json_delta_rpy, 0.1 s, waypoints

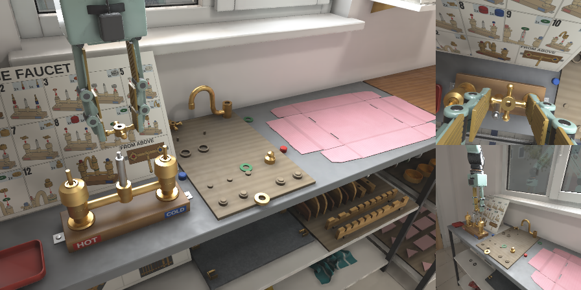R 655 513 988, 0 -2 -100, 3 -100 2, 58. Camera 109 617 1303, 71 -42 -56, -48 -87 5

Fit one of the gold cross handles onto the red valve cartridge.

{"arm": {"position": {"x": -26.5, "y": 70.4, "z": 18.1}, "rotation": {"roll": 0.6, "pitch": 0.3, "yaw": 2.7}, "grip": 0.29}}
